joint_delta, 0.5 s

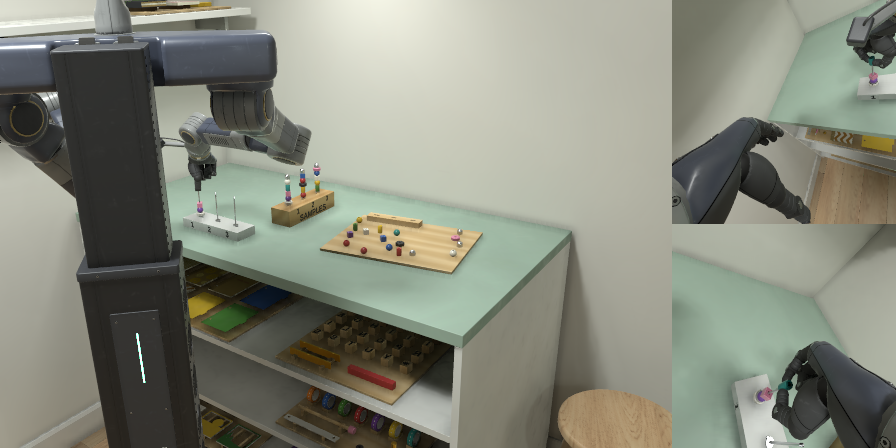R joints 20 62 -79 67 30 -63 53, 646 -82 109, 3 0 -100, 100 -1 3, 2, tips 18 34 106, 18 58 108, 7 44 64, -10 42 58, -22 41 52. L joints -44 41 52 112 -24 -98 -24, 495 182 218, 0 0 -100, -100 0 0, 96, tips 15 12 123, 21 -106 124, 4 -106 125, -13 -107 122, -28 -104 102. Torso joints 633. Base. Camera -1185 -183 683, 92 -15 -36, -17 -99 -2

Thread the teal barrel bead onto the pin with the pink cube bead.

R492475495469479535503498t500502499i501496498m500500500r500500500l500500500 B500500500
